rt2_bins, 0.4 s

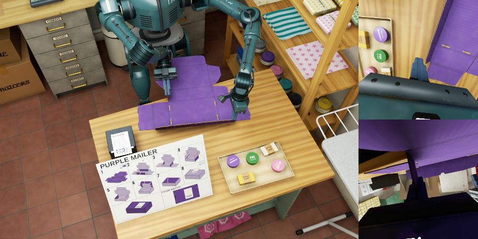R 364 -45 936, 91 -17 -37, 19 98 0, 3. L 623 192 996, 14 -15 -98, -98 13 -17, 0. Base. Camera 1464 -265 2442, -52 13 -84, 29 96 -3

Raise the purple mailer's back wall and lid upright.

0 130 127 129 130 137 128 255 128 128 128 128 128 128 255 128 128 128
